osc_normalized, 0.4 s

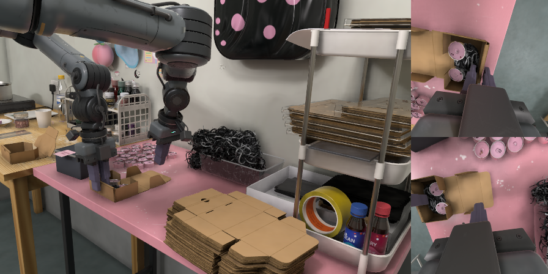R 564 -32 74, 0 31 -95, 100 -1 -1, 0. L 393 14 32, 4 -9 -100, -100 1 -4, 19. Base. Camera -92 -762 415, 74 62 -27, 65 -76 3

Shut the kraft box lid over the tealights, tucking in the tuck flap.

[0.320, 0.200, -0.096, -0.097, 0.000, 0.011, 1.00, 0.004, 0.001, 0.002, 0.052, 0.022, -0.001, 0.60, 0.000, 0.000, 0.000]
